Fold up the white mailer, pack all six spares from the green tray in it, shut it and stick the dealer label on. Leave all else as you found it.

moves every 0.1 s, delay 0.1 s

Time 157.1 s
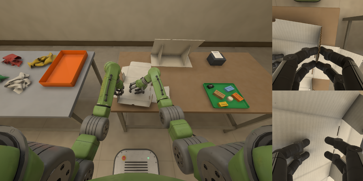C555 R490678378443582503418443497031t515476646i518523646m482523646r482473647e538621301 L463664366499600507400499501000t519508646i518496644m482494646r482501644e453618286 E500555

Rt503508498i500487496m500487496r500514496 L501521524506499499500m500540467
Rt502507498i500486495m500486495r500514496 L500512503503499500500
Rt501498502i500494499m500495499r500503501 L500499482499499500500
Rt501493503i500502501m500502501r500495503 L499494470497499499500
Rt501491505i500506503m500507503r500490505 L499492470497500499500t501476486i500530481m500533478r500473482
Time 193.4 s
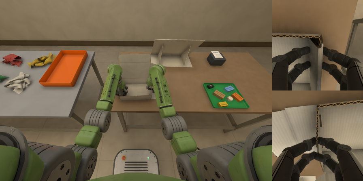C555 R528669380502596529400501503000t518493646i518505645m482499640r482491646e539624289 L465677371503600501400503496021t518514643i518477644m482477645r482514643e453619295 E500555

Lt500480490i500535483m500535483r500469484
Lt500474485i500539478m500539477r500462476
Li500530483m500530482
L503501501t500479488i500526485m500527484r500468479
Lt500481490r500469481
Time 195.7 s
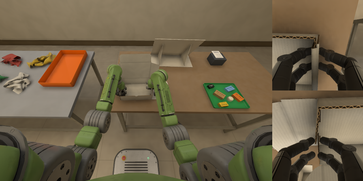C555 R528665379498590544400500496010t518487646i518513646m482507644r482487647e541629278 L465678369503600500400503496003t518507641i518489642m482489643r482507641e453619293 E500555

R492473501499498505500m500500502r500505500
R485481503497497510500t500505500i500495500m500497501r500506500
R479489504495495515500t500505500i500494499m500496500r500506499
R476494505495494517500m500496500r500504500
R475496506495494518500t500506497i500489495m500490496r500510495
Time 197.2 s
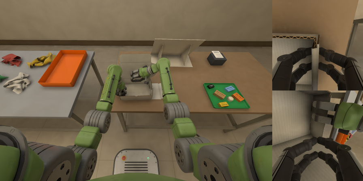C555 R488651387423562512436425481000t519493646i518506647m482507646r482494647e542616301 L465678369503600500400503496003t518507641i518489642m482489643r482507641e453619292 E500555

R462506502497498510500m500496498r500504498
R458509501498499507500i500496498
R457510501499499505500
R460512500499499504500t500503499
R474517499
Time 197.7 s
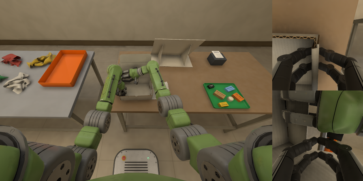C555 R467655388414550505449415482000t519493646i518506646m482507646r482494646e536613309 L465678369503600500400503496003t518507641i518489642m482489643r482507641e453619292 E500555

R490519499500501501500
R499513498
hold
Rt500505498i500490496m500491496r500509496
Rt500507496i500486493m500487493r500513493
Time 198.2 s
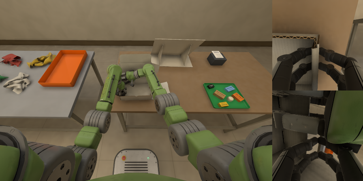C555 R462661389413549505451414483000t519495646i518507646m482507646r482494646e532612311 L465678369503600500400503496003t518507641i518489642m482489643r482507641e453619292 E500555

R500502498t500500499i500496498m500496498r500503498 Lt500485491i500524487m500525486r500474484
R500506498 L500500500500500503500t500490495i500516492m500517492r500481490
R501511498t500503498i500491496m500492496r500508496 L501501500500500506500t500494497i500511495m500512495r500486493
R502516498t500510495i500480490m500482491r500518491 L501502499500500508500t500496498i500507497m500508496r500489495
R503520498t500511494i500475487m500477488r500520488 L501503500500500508500t500498499i500505499m500506498r500492497
R503524497t500508497i500476489m500478490r500517491 L501504500499500508500i500503499m500504498r500493497
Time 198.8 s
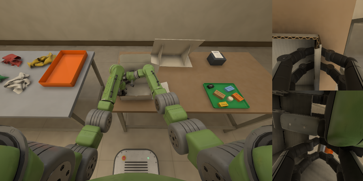C555 R462662390413548506451414482000t519499643i518509647m482508646r482498645e532612313 L465678370496600500400496496004t518508642i518488643m482488643r482508642e455619294 E500555

R503526497t500505498i500476489m500479490r500513493 L501504500499500507500t500499500i500502500m500502500r500494498
R502524496t500501500i500476489r500509495 L500505500499500505500i500501500m500501500r500494498
Rm500476489r500506497 Lt500499500i500500501m500501500r500495498
R500521495i500475489m500476489
Rt500498502 Lt500499500m500501500r500496499
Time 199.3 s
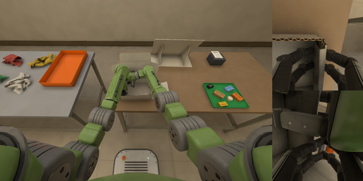C555 R463664392413548507451414482000t519507640i518514649m482513648r482505642e532611316 L464678371486599500401486496007t518509642i518487644m482486644r482509642e457619297 E500555

hold
R500521495 Lt500497499i500504498m500504499r500494498
R501524495t499497502m500476490 L500505501t500495499i500506499m500506499r500491498
R501528495i500474489 L500507501
R501528495r500504498 Lt500495499i500505499
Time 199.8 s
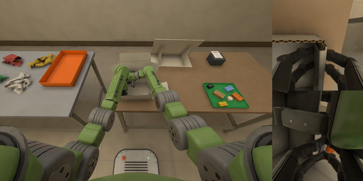C555 R463665392413548507452414482000t519509640i518515649m482515649r482507641e532611317 L464679371486599500401486496006t518509643i518487644m482486644r482508643e457619297 E500555

Rt500494503i500474490m500476490r500501499 Lr500491497
Rt500492505i500475491m500477491r500499501 Lr500491496
hold
Rt500490506i500476491m500478491r500496502 Lt500497499i500504499m500504499r500493497
Rt499486508i500482494m500483494r500491505 Lt500499499i500501499m500501500r500496498
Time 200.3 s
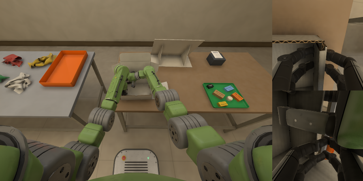C555 R464665393413548507451414482000t519513637i518518651m482517650r482509640e532610318 L464679371486599500401486496006t518508643i518487645m482486644r482508643e457619297 E500555

Rt499483510i500486496m500487496r500487506 Lt500499500i500499500m500500501r500497499
Lt501500500i500498501m500498501r500498500
Lt500500501i500497502r500498500
Lm500498500
Li500502499m500503499r500498500
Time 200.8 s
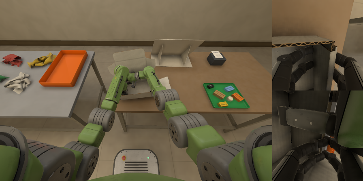C555 R464667392412548506452414482000t518513636i518519651m482517650r482508640e532610317 L465680370486599500401486496010t519510645i518484646m482485645r482510644e457619296 E500555

L501501501i500503499
hold
Lm500500501
Lr500496499
Lt500498500
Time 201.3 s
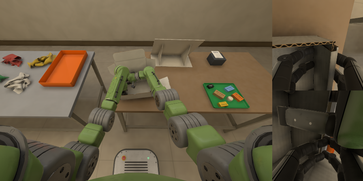C555 R463667392412547506452414482000t518513636i518519651m482517650r482508640e532610317 L465680370486599500401486496009t518511645i518486645m482486645r482511645e457619296 E500555

R501517492 Lt500495498i500505498m500507497r500491496
R501513493 L500501501500500499500t500484493i500520491m500522490r500477488
R501510493 L500500500t500475484i500534479m500535478r500464475
R501506493 L501499500500500499500t500472481i500538475m500538474r500460470
R501503493 L501498500500500499500
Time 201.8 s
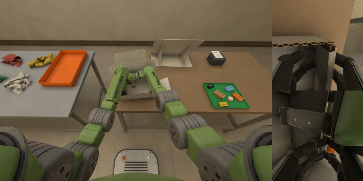C555 R464666391412548506452414483000t518511638i518518651m482515650r482506641e533611316 L465680370487599499401487496004t518508644i518488644m482488644r482508644e457619295 E500555

R500501493 Lm500537476
R499499494 L501497500501500499500i500536476
R499497494 L501497500501500498500
R500493495t501490505r500496502 Lt500481489i500527485m500528485r500471482
R502483496500500499500t501487505i500497497m500499499r500493502 L500496500500500499500t500494498i500509497m500509497r500491496
